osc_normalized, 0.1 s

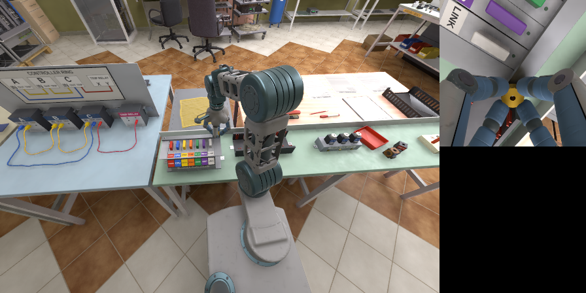R 521 115 164, 0 0 -100, 97 -24 0, 20, tips 0 -19 157, 19 0 156, 0 20 157, -20 0 157. Base. Camera 13 156 738, 59 -6 -81, -10 -99 0

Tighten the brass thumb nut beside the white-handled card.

[-0.006, 0.001, 0.000, 0.001, 0.000, -0.325, 0.93, 0.000, 0.000, 0.000, 0.000, 0.000, 0.000, 0.000, 0.000, 0.000, 0.000, 0.000, 0.000, 0.000, 0.000, 0.000]
